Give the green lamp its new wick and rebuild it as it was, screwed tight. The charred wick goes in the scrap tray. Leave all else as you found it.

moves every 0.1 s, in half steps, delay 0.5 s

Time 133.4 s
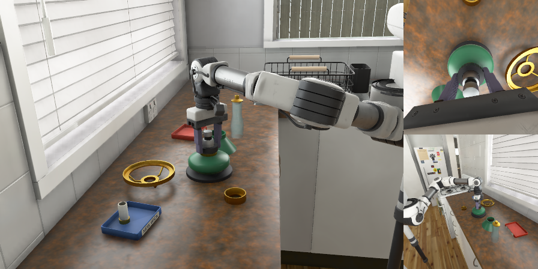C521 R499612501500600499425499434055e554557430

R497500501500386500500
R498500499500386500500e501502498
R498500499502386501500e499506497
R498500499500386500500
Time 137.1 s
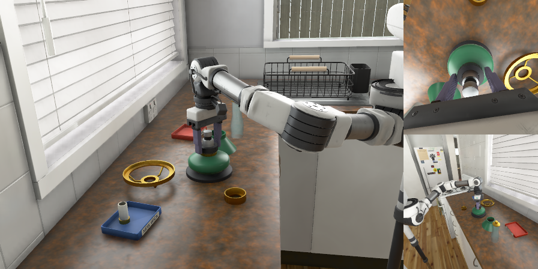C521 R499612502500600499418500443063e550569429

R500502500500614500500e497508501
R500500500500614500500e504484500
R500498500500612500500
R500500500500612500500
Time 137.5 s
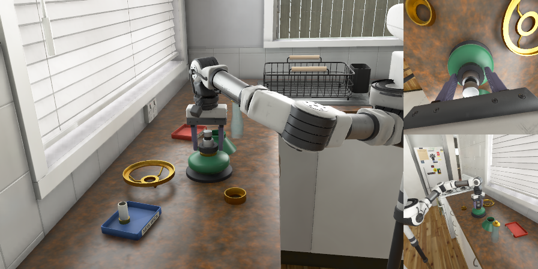C521 R499612502500600499402500522063e550568429

R500502500500614500500e500500500
R500500500500614500500e504484500
R500498500500610500500
R500500500500590500500
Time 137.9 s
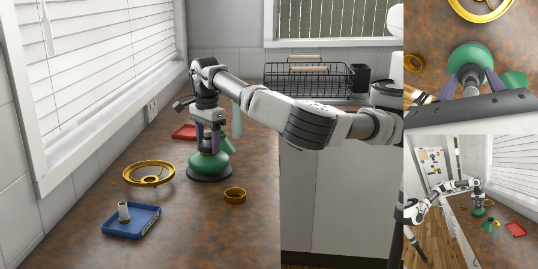C521 R499612502500600499449501586063e550568429

R500502500500566500500
R500500500500536500500
hold
hold
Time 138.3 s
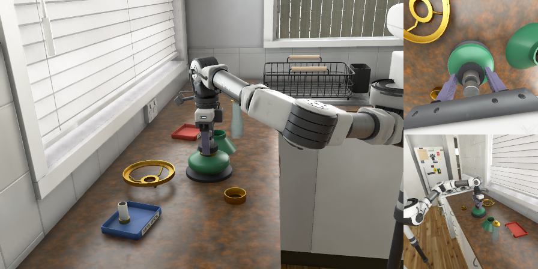C521 R499612502500600499528500596063e550567429

R500500500500500500479
hold
hold
hold
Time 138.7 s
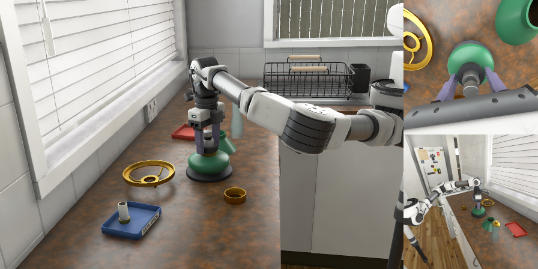C521 R499612502501600500564500577063e550570429

hold
hold
R500500500500478500500
R500500500500450500500
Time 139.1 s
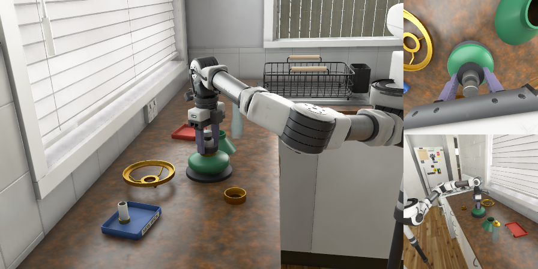C521 R499612502500600499564500577055e550570429

R500500500500420500500
R500500500500400500500
R500500500500388500500
R500500500500386500500
R500500500500386500500
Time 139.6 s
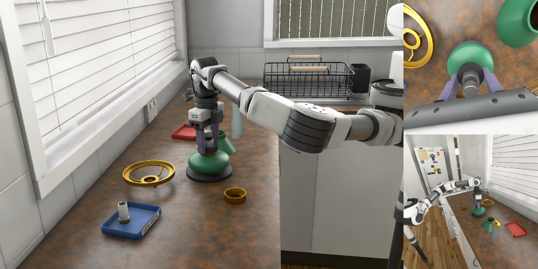C521 R499612502501600500556500583055e550570429

R500500500500386500500
R500500500500384500500
R500500500500384500500
R500500500501386498500e505484503
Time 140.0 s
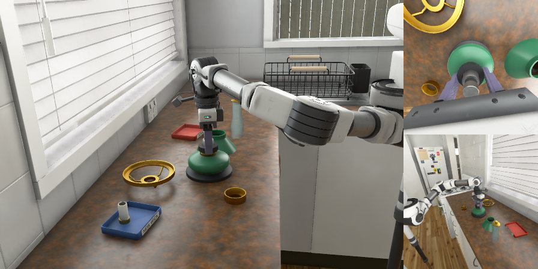C521 R499612502500600500486500599055e551566429

R500500500501386498500e502494501
R500500500501386498500
R500500500501384498500e498506499
R500500500501384498500e496510500
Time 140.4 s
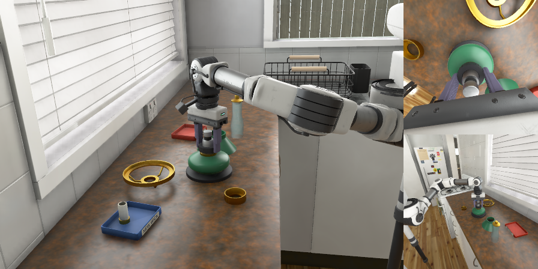C521 R499612502500600500418500557055e553560429

R500500500501386498500e500500500
R500500500501386498500e498504499
R500500500501384498500
R500500500501384498500e502502496
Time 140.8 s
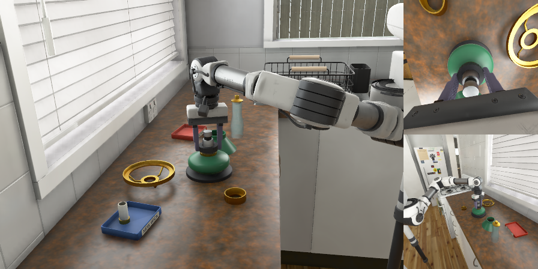C521 R499612502500600499402500478055e554556430

R502500501501386498500e499508497
R502500501502386501500
R502500501502384501500e499504497
R500500500502384501500
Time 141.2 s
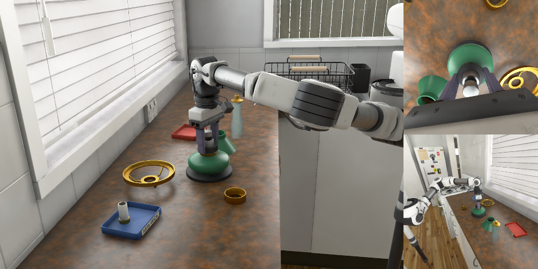C521 R499611502500600499450499413055e554557430

R500500500502386501500e500500500
R500500500502386501500e499508497
R500500500502386501500
R501500503502384501500
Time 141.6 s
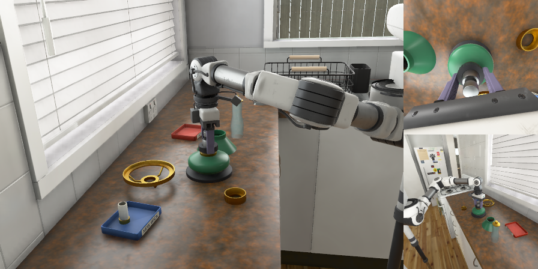C521 R499611502500600499530499405055e554556430

R501500503502388501500e509474505
R501502503502410501500
R499502502500436500510
R499502502500464500508
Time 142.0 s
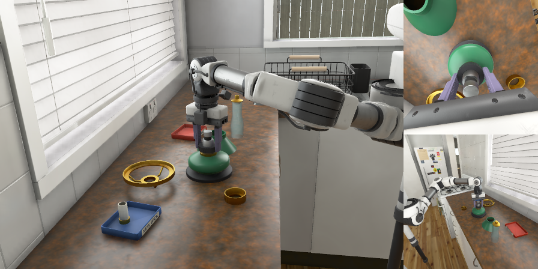C521 R499611502500600499591499458055e554557430

hold
hold
R500500500
hold
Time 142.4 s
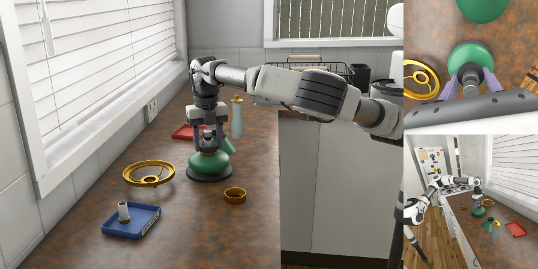C521 R499611501501600499596500528055e555552431

hold
hold
hold
hold
